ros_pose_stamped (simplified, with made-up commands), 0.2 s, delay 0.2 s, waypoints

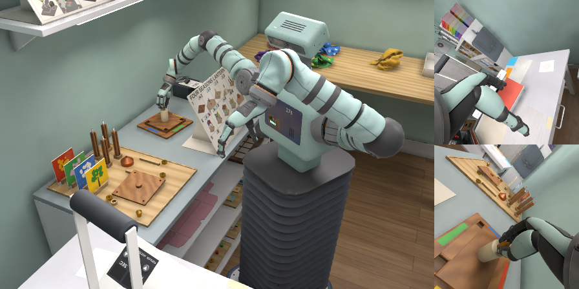R 200 -704 105, 7 1 -100, 94 33 7, 5, tips 12 30 104, 19 48 105, 4 49 105. L 471 258 512, 0 0 -100, -100 0 0, 81, tips 13 10 103, 18 -89 104, 3 -90 105. Base. Camera 950 887 1036, -46 -69 -55, -83 55 0
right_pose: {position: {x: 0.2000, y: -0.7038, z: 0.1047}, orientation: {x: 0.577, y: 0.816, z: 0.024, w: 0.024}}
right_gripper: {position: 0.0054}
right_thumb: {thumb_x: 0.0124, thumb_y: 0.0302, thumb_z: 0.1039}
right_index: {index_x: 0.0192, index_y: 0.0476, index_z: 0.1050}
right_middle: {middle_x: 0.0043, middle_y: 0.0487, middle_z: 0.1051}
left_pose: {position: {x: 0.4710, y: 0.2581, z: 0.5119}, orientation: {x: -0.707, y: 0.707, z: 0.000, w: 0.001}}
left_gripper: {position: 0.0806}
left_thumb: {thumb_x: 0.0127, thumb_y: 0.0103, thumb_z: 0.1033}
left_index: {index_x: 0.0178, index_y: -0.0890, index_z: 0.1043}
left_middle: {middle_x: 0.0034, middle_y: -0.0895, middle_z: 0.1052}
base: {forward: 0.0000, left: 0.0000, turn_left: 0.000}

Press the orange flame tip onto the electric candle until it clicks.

right_pose: {position: {x: 0.1990, y: -0.7023, z: 0.1064}, orientation: {x: 0.581, y: 0.813, z: 0.023, w: 0.022}}
right_gripper: {position: 0.0000}
right_thumb: {thumb_x: 0.0134, thumb_y: 0.0472, thumb_z: 0.0979}
right_index: {index_x: 0.0175, index_y: 0.0378, index_z: 0.1011}
right_middle: {middle_x: 0.0044, middle_y: 0.0397, middle_z: 0.1003}
left_pose: {position: {x: 0.4710, y: 0.2588, z: 0.5110}, orientation: {x: -0.707, y: 0.707, z: 0.000, w: -0.001}}
base: {forward: 0.0001, left: 0.0000, turn_left: 0.000}
